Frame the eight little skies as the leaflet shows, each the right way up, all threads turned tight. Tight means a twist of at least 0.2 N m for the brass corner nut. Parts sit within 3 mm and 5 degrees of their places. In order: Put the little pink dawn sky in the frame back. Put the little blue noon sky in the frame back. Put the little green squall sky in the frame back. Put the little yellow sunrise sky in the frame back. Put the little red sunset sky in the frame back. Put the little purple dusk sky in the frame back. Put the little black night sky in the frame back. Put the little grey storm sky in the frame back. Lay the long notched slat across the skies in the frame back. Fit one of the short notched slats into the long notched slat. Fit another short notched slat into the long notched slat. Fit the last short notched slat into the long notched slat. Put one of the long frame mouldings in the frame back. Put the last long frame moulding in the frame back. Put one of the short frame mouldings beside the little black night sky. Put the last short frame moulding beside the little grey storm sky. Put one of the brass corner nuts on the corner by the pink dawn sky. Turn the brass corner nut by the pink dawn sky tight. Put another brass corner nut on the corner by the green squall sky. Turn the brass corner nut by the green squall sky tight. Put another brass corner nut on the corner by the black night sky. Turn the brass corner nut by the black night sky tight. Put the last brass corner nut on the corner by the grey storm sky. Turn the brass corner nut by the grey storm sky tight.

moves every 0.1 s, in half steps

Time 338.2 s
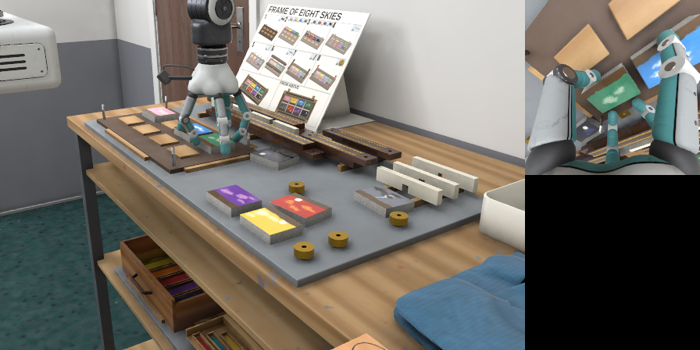C521 R477581519500600501583500556069t500458646i592470644m525535646r476534646l405469642e443429483

R498494496i501500499
R500496497t500499500i512496493l491497495
Ri513496492r499500500l488496492
Ri513496492l488496491
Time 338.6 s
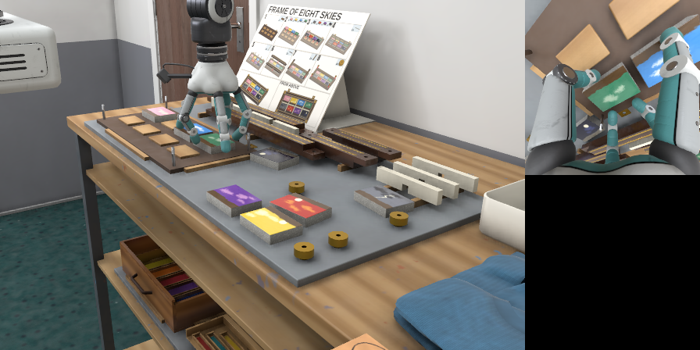C521 R477580519500600501583499556069t500457646i599468640m525535646r476534646l397467638e442429482

R500494497i512496491l492497493
R500486497l492497493
R500474492t500497500i508497494m502502500r498503500
R502456480500502500500t500494500m504505500r496506500l494498494
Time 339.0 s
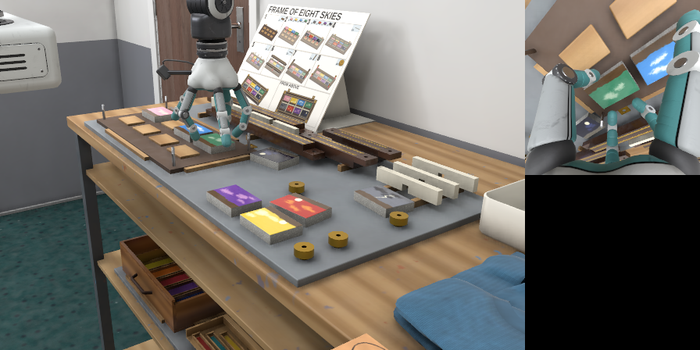C521 R477578519500600501583499556070t500456646i610464631m525535646r475534646l390464632e441427481

R505448459499504501500t500491500m506508500r494508500l497499497
R509462425497506503500t500489500m507509500r494509500
R515480397497506506500t500489500i501500499m507510500r493510500l497499497
R519492379496502507500t500488500m507510500r493510500
